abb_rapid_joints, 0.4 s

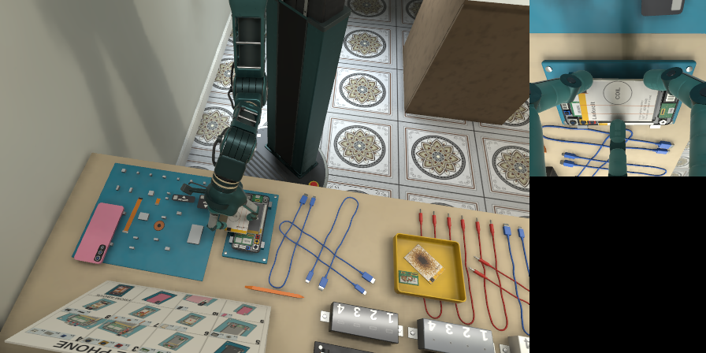R joints -45 14 105 -20 -86 -147, 397 274 62, -4 4 -100, -99 -14 4, 62, tips 0 -37 151, 32 19 152, -37 22 152. Torso joints 650. Base. Camera 546 582 860, -31 -37 -88, -75 67 -1
MoveAbsJ [-44.7,13.9,105.3,-19.6,-86.3,-147.2], vmax, fine, tool0;
g_MoveTo 61.6;
Set_thumb [0.0,-36.5,151.2];
Set_index [32.5,18.7,151.9];
Set_middle [-37.5,21.6,152.2];
Set_torso [650.1];
Set_base [0.0,0.0,0.0];

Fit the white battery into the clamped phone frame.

MoveAbsJ [-49.0,12.1,106.4,-21.2,-87.1,-143.7], vmax, fine, tool0;
g_MoveTo 46.8;
Set_thumb [0.0,-34.2,150.7];
Set_index [27.2,15.9,150.1];
Set_middle [-27.2,15.7,150.4];
